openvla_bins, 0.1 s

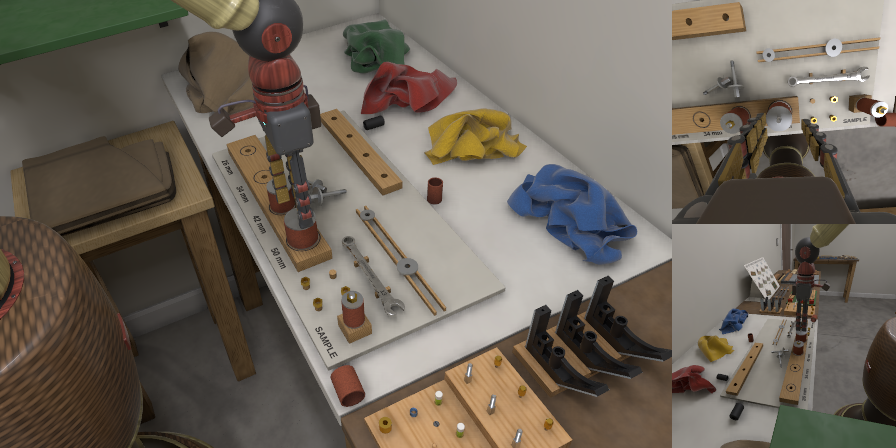R -58 -33 885, 8 72 69, 37 62 -69, 57. Base. Camera 705, -7 -72 -69

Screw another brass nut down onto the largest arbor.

128 134 122 125 104 105 44 128 128 128
